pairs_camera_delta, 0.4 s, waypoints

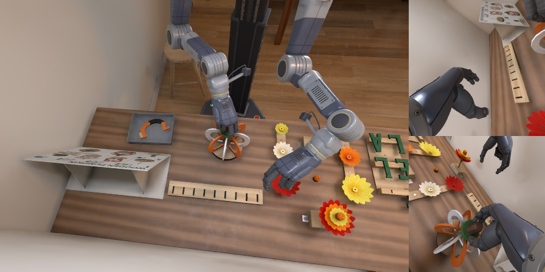R 89 -39 821, 4 43 90, 32 85 -42, 35, tips 15 22 124, 24 72 125, 6 72 125, -10 40 66, -21 39 58. L 229 140 663, -6 75 66, 95 -17 27, 71, tips 15 -4 124, 24 -90 125, 6 -89 125, -10 -40 66, -21 -39 60. Base. Camera 908, -4 -43 -90

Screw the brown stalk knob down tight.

R: position x=-2 y=+2 z=-1 rotation rx=-2.0 ry=-20.5 rz=-42.6 thumb thumb_x=+0 thumb_y=+0 thumb_z=+0 index index_x=+0 index_y=+0 index_z=+0 ring ring_x=+0 ring_y=+0 ring_z=+0 little little_x=+0 little_y=+0 little_z=+1 | L: position x=+0 y=+0 z=+0 grip=-1 thumb thumb_x=+0 thumb_y=+0 thumb_z=+0 index index_x=+0 index_y=+0 index_z=+0 middle middle_x=+0 middle_y=+0 middle_z=+0 ring ring_x=+0 ring_y=+0 ring_z=+0 little little_x=+0 little_y=+0 little_z=+0 | base forward=+0 left=+0 turn_left=+0.0
